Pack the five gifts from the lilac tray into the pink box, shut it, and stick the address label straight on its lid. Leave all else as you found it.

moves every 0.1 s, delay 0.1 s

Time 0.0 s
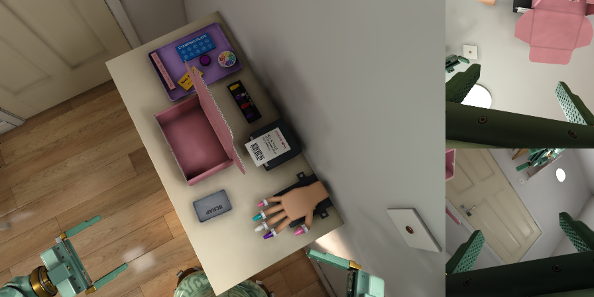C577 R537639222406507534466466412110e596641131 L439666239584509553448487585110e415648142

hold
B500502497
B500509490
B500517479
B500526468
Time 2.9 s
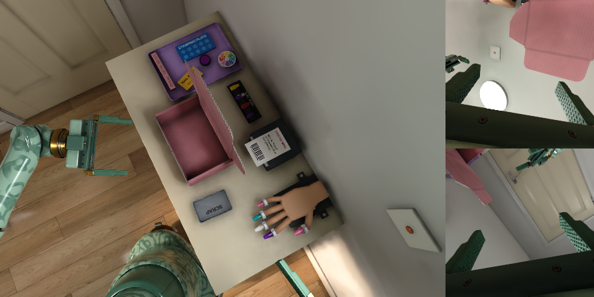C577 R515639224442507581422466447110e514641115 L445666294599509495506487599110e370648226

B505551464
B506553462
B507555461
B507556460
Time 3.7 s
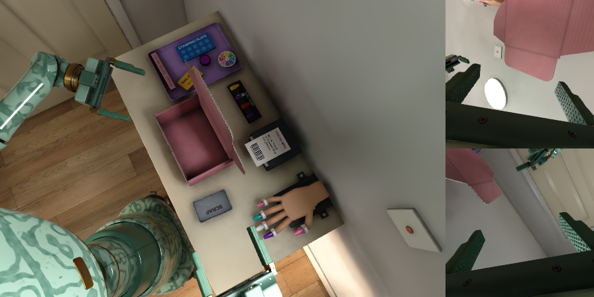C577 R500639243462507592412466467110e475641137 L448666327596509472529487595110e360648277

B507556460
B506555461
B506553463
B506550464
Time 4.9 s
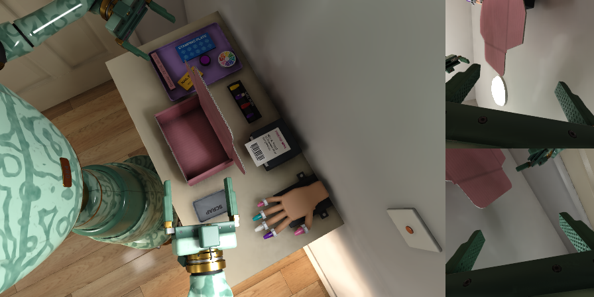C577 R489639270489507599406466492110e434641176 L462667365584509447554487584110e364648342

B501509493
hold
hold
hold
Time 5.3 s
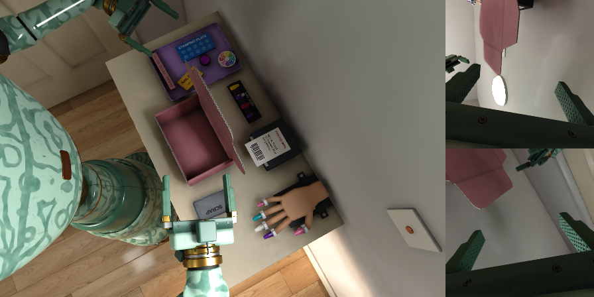C577 R489639271491507599406466494110e431641179 L463667366584509446555487583110e365648347

hold
hold
hold
hold
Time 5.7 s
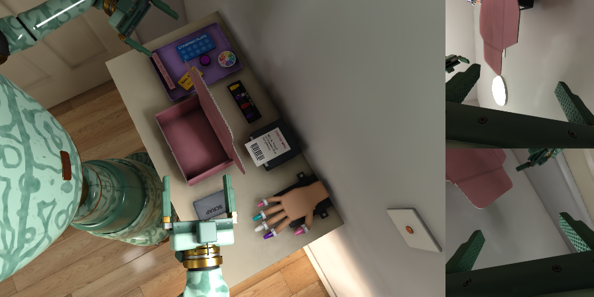C577 R489639271491507599406466494110e432641179 L463667366584509446555487583110e365648347

R501501503500502498500 L501502500503500500500
R502503507499504496496 L502506502507500500496
R504505513499507492500 L503511505512500500500
R506506518499510488492 L504516507518501501494
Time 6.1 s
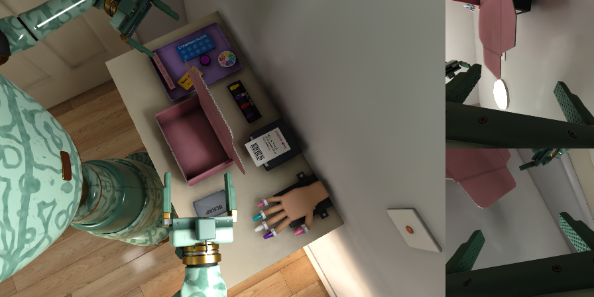C577 R490640273495508600405470498106e431642180 L464668367584513447555481582106e366648347

R508504521500514484500 L505521508525502502500
R509501522500517482495 L506524510529504503495e510502500
R509496519501519481500 L506523511531507503500
R509491515502520480496 L505522511532510504496
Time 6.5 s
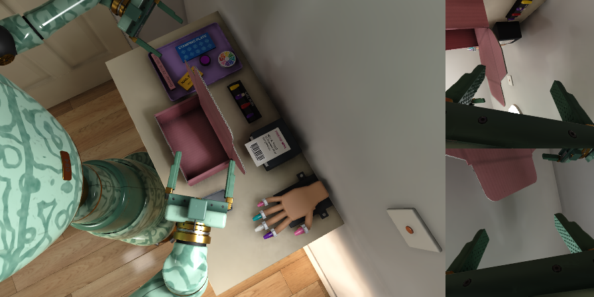C577 R493642282518506598402493519097e424646186 L466677371581534452559455567096e369648348

R509485509503520480500 L504519511534513505500
R508481504504520481495 L504515511535516506495e509498511
R507477499505521481500 L504511512537520506500
R507473493506522482496e467504530 L503507514538523506496
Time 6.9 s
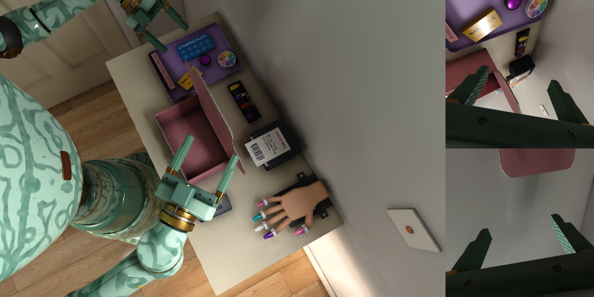C577 R497635285546492588414519547088e413650196 L468685375568562461573436524087e373648352

R507471487509523487500 L502503515539527507500
R508473481513523494496 L501500516540530508495
R513483474518522506500e472497530 L500496517541532509500e510492521
R517493470522519515495e487498508 L499494517540532510497
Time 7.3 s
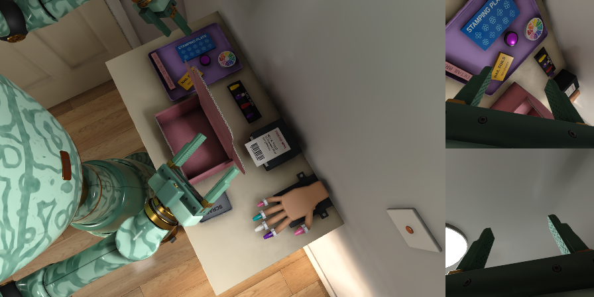C577 R500624278570473566438521575080e399651209 L469686382547586482575450457078e377645361

R514503474519515517500e511501470 L499494513529524508500
R510512480514511516500e518501462 L499496507517514505500
R508517483511508516500e510500479 L499497503511510503500
R508515485511508515500 L498497504511509503500
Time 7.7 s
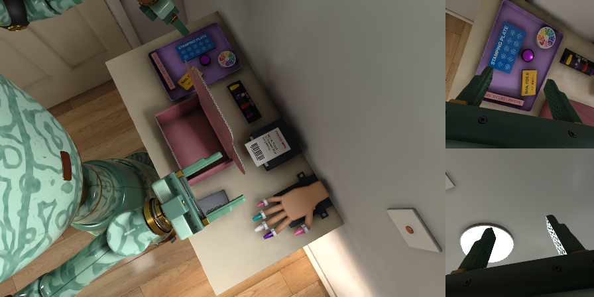C577 R506626268587478543453486587075e399651203 L469684387536593504559481421075e379642367

R508516486510508515496 L498497506511509503500
R508527478512513521500 L499497505510509503500
R508541468514518529495 L499497503509508503500
R502551471515518535500 L498498502506505502500
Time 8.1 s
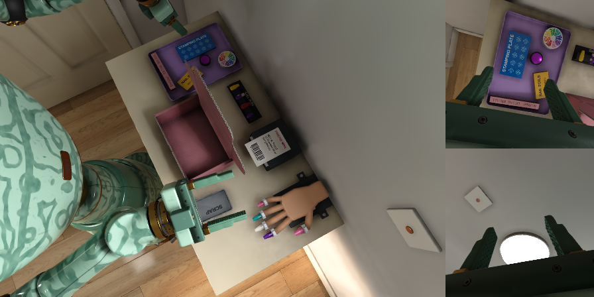C577 R509636260597498526475460588066e399651203 L468683389533593514548496412075e379641369

R495554480516515536496 L499499501
R489552492518511536500
R484548502520508536495e503500515
R481541508522507535500e512501506
